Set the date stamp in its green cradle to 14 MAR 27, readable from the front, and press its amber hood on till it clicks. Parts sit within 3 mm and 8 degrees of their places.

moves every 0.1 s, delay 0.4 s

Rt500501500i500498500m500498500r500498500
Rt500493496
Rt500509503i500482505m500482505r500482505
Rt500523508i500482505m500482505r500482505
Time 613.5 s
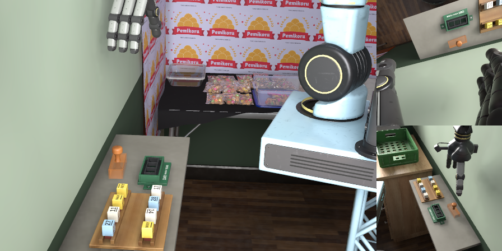C523 R471571550500600500463500407152t500408676i530590678m500590678r470590678e577458529

Rt500525509i500482505m500482505r500482505
Rt500520506i500482503m500482503r500482503
Rt500512502i500481502m500481502r500481502
Rt500508501i500484501m500484501r500484501
Rt500507500i500487500m500487500r500487500
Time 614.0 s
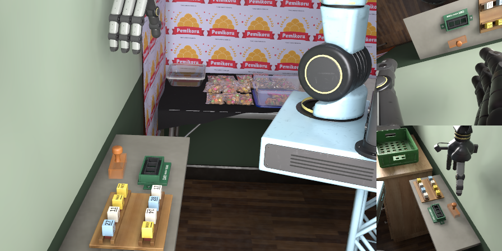C523 R471571550500600500463500407139t500414678i530576682m500576682r470576682e577458529

Rt500508500i500490499m500490499r500490499
Rt500509500i500492499m500492499r500492499
Rt500511499i500494498m500494498r500494498
Rt500512498i500494498m500494498r500494498
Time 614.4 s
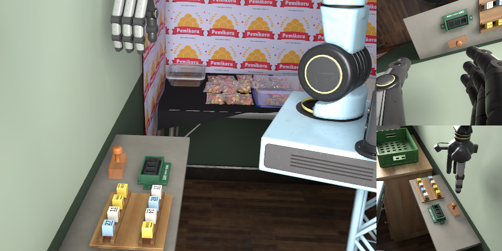C523 R471571550500600500463500407097t500434684i530555685m500555685r470555685e577458529

Rt500511498i500494498m500494498r500494498
R500501499500499500500t500511497i500494498m500494498r500494498
R501502496500497500500t500512497i500494498m500494498r500494498
R502508488500492500500t500511496i500495498m500495498r500495498
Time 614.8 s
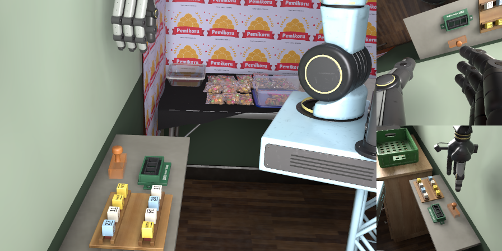C523 R471571550500600500463500407077t500443684i530544684m500544684r470544684e577458529

R503514478499486500500t500511495i500495497m500495497r500495497
R504521467499479500500t500508496
R505526460498474500500
R506529455498471500500
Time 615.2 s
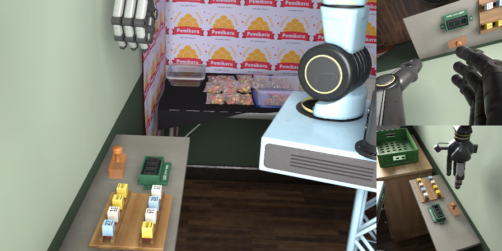C523 R471571549500600500465500406055t500458681i530536681m500536681r470536681e577458529

R506529455498471500500
R506529454498471500500
R507529455498471500500
R506529455498471500500
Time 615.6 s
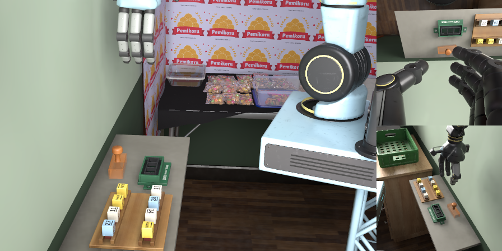C523 R473579537501600498492498400039t500468676i530531678m500531678r470531678e576458528

R506529454498470500500
R506529454498470499500
R506529454498471499500
R505529454498471499500
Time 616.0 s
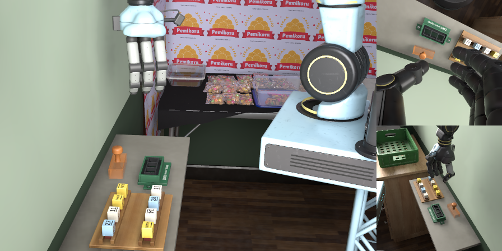C523 R475592517502600497534496406039t500469676i530531678m500531678r470531678e571459529

R505529454498471499500
R506529454498471499500
R506529453498471499500
R506529456499472499500
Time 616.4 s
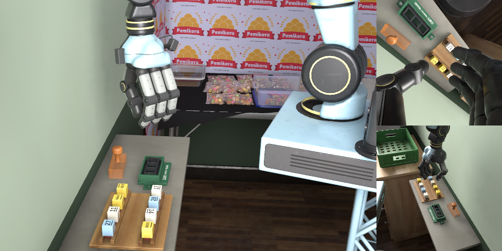C523 R478604498505600496571494429039t500469676i530531678m500531678r470531678e559461532

R505528460499475499500
R504527469499481499500
R503525480499488500500
R502520491500494500500
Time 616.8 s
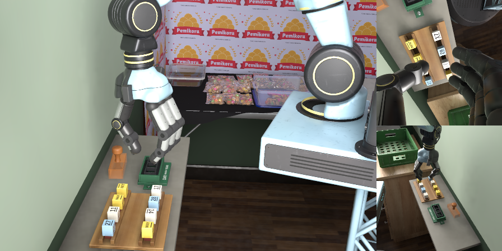C523 R481617478508600497593491465039t500469676i530531678m500531678r470531678e541467533

R501512498
R500505500
hold
hold
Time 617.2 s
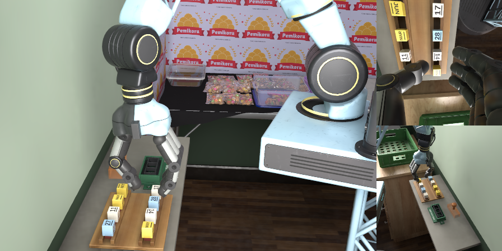C523 R482628465511599500599489494039t500469676i530531678m500531678r470531678e525475529

R500500500
R500504500
R499509500
R499515500
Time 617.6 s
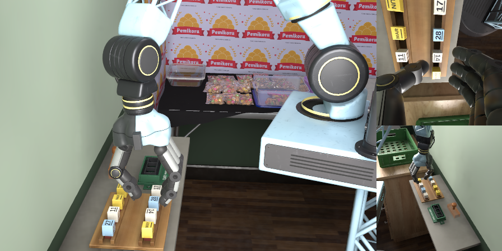C523 R483632464511599500599489495039t500469676i530531678m500531678r470531678e522477528

R499520500
R499521499499500500500
R499518500
R500512500
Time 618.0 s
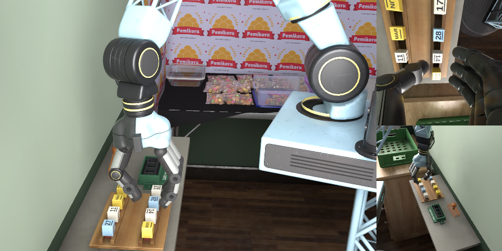C523 R483633464511599500599489495039t500469676i530531678m500531678r470531678e521478527

R501507500
hold
hold
hold
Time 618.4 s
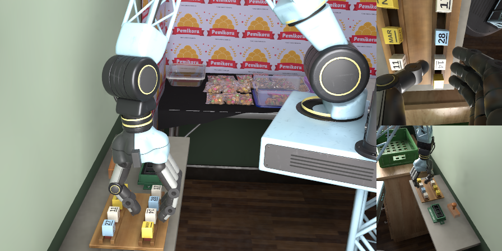C523 R482642464511599499599489495039t500469676i530531678m500531678r470531678e514482526

hold
Rt500512500m500491501
hold
Rm500490500
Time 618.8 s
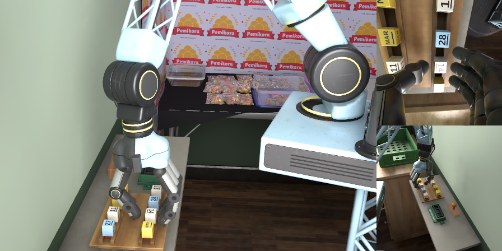C523 R482644464511599499599489495039t500469676i530531678m500531678r470531678e513483525

Rm500491499
Rt500503500m500492499
Rt500504500m500488498
Rt500506499m500486496
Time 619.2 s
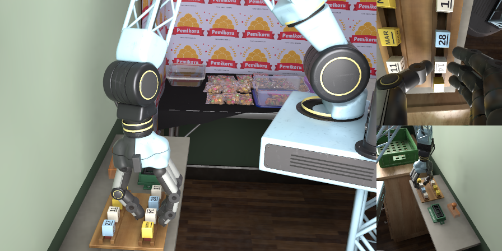C523 R482644464511599499599489495022t500478676i530531678m500524679r470531678e513483525

Rt500508498m500484494
Rt500510497m500484494
Rt500511496m500484494
Rt500513495
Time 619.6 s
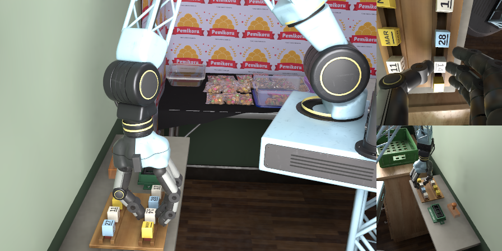C523 R482643464511599499599489495018t500479677i530531678m500520680r470531678e513483525

hold
hold
R500496500
R500491500
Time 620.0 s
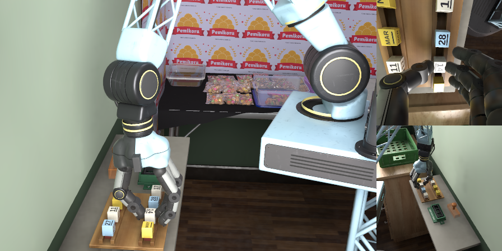C523 R482643464511599499599489495016t500480677i530531678m500519679r470531678e513483525

R500481500
R500474501500501500500
R500477505500508500500
R500485511500516500500
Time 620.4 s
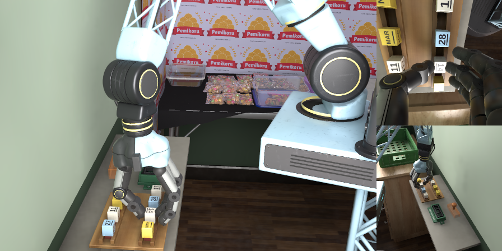C523 R482643464511599499599489495016t500480676i530531678m500520679r470531678e514483525

R499493518500528500500
R499497525500540500500
R499500530500547500500
R498500532500550500500
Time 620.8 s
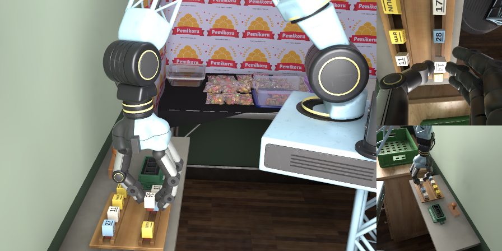C523 R482634465510599498599490488016t500480676i530531678m500520679r470531678e520478528

R499500532500551500500
R500500532500551500500
R500499531500551500500
R500499531500551500500
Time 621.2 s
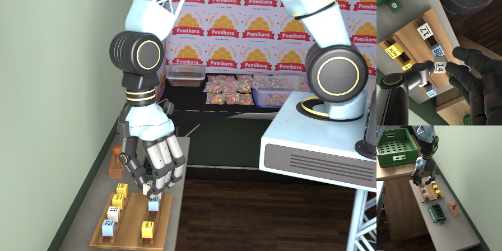C523 R481633476508599493575490435016t500480676i530531678m500520679r470531678e528473529

R500500530500551500500
R500500530500551501500
R500500529500551501500
R499499529501550500500
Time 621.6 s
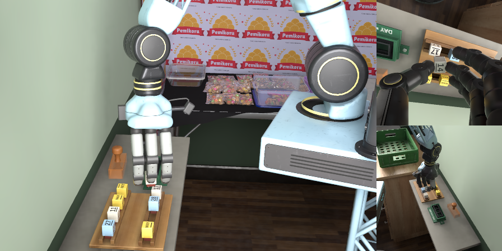C523 R481633489501599489510489401016t500480676i530531678m500520679r470531678e537469529

R499499528501550500500
R499499527500549500500
R500500526500547500500e506498485
R499501524501543500500
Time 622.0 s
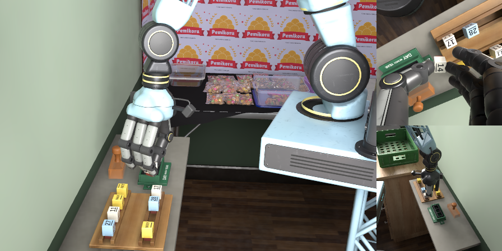C523 R481633502493599491440489421016t500480676i530531678m500520679r470531678e544466526

R498505517501532500500
R499509511501520500500
R499510506501510500500
R500508501
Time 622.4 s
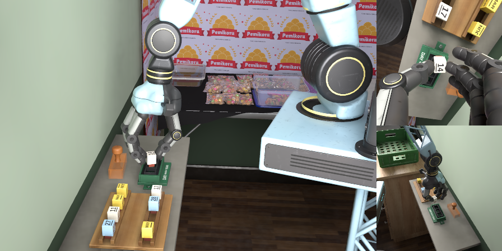C523 R480633513490599497403489478016t500480676i530531678m500520679r470531678e547465522

R500504500
hold
R500500500
hold
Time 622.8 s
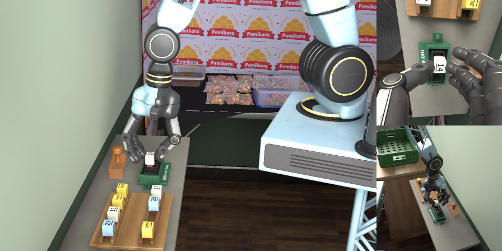C523 R479636517489599501401489505016t500480676i530531678m500520679r470531678e545466518

hold
R500502501
R500505501499500499500
R500506501
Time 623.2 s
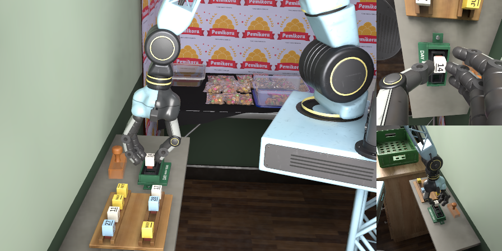C523 R479637517489599501401489505016t500480676i530531678m500520679r470531678e544466518

R499506502499501500500
R500505501
R500505500
R500505500
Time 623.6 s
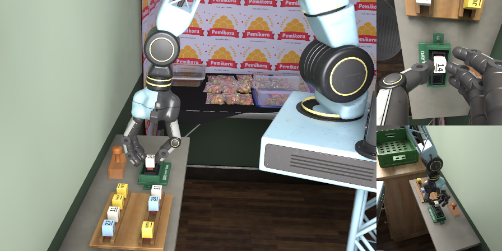C523 R479638518490600500401490505016t500480676i530531678m500520679r470531678e542467518

R500505500
R500506501
R500505500
R500503500
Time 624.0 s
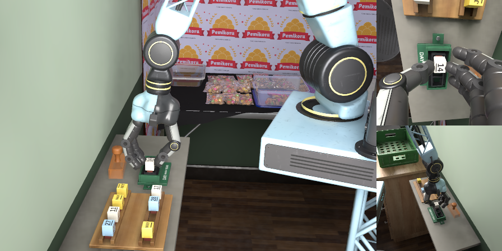C523 R479640518490599500401490506016t500480676i530531678m500520679r470531678e540468518

hold
hold
Rt500490500m500509500
Rt500485499
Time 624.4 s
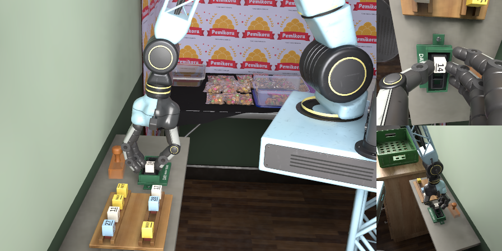C523 R479643518490599500401490506016t500480676i530531678m500520679r470531678e537469518

Rt500487498m500509499
Rt500488499m500508500
Rt500497500m500503499
Rt500501501
Rt500504501
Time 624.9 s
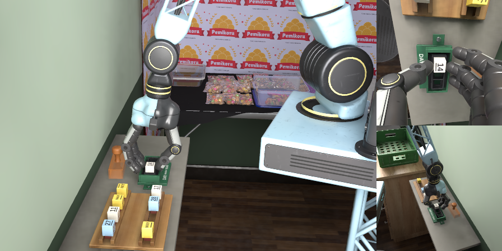C523 R479643518490599500401490506027t500474676i530531678m500525679r470531678e537469518

hold
hold
hold
hold
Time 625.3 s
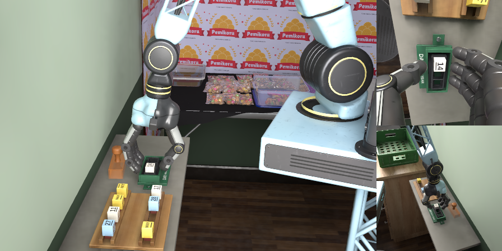C523 R479643518490599500401490506041t500466675i530531678m500531678r470531678e537469518

R500496500
R500490500
R500482500
R500477498
R498481489
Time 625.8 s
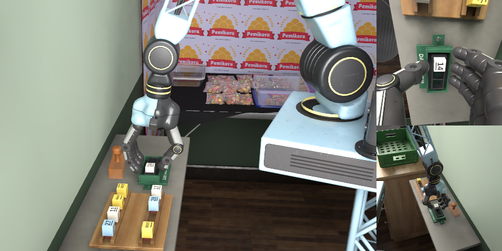C523 R479643518490599500401490506038t500469676i530531678m500530678r470531678e537469518

R495489478
R491496464
R489499453
R487500447
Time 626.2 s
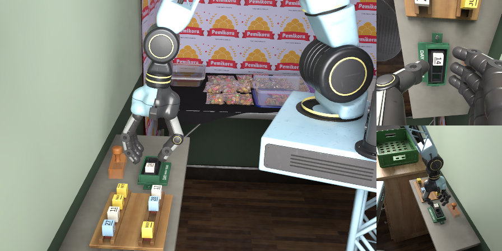C523 R479635517489599500401490506038t500469676i530531678m500530678r470531678e544466519

R487500445
R486500445
R486500445500499500500
R487500445
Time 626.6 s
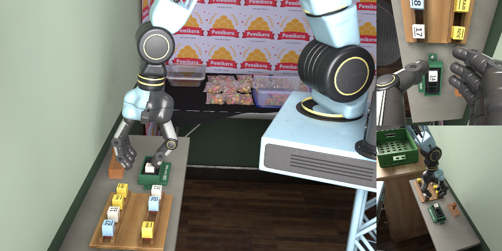C523 R475633501490599500401490506038t500469676i530531678m500530678r470531678e545466512

R487500445
R487499447
R489500452
R492500465
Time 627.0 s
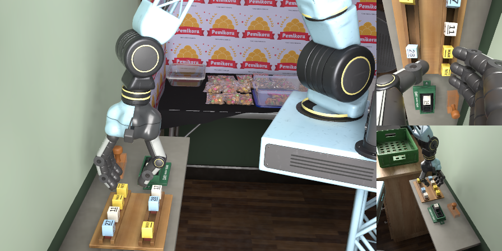C523 R470633478490600501401490505038t500469676i530531678m500530678r470531678e541470501

R495501478e499505486
R497502490
R499504497
R500504501
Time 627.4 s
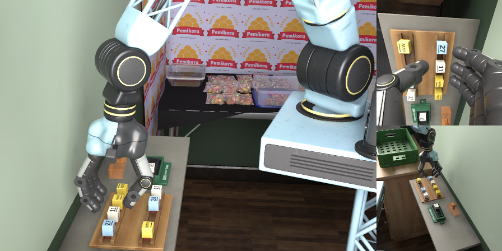C523 R465633456490600501401490505038t500469676i530531678m500530678r470531678e538474490

hold
hold
hold
R499505501500500501500
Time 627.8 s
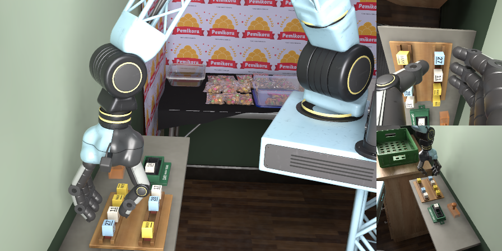C523 R464635452490600501401490505038t500469676i530531678m500530678r470531678e537476486

R498512502
R498518502
R499520501
R500516500
R500509500
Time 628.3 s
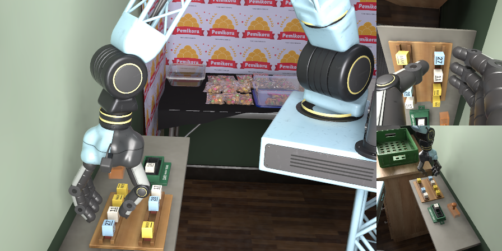C523 R464635453490599500401490505038t500469676i530531678m500530678r470531678e537476485

hold
R501501501
hold
R500500500
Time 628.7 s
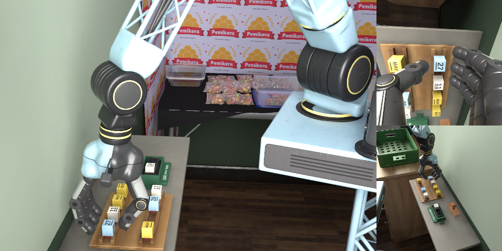C523 R463643453489599501401489505038t500469676i530531678m500530678r470531678e532480482

Rt500511500m500490500
Rt500512500m500491501
Rm500490500
Rm500492500
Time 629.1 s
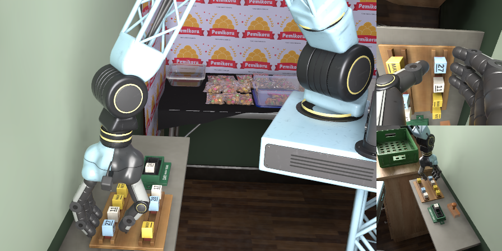C523 R463644453489599501401489505038t500469676i530531678m500530678r470531678e532480482

Rt500503500m500492499
Rt500505499m500488497
Rt500507498m500485496
Rt500509497m500484494
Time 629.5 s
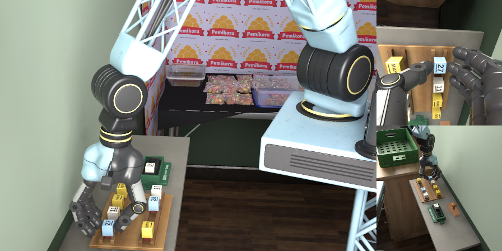C523 R463644453489599501401489505020t500479676i530531678m500522679r470531678e532480482

Rt500511496m500484494
Rt500513495
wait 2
R500495500
R500490500
